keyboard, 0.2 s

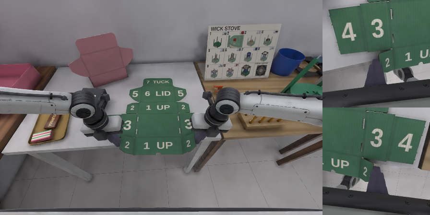R 151 541 249, -13 99 0, 99 13 3, 0. L -182 542 237, 13 99 0, 99 -13 3, 0. Base. Head 0 52. Camera 567, 0 78 62, 100 0 0

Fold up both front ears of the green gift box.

R> a12 r12 s1 j4 L> d12 r12 l4
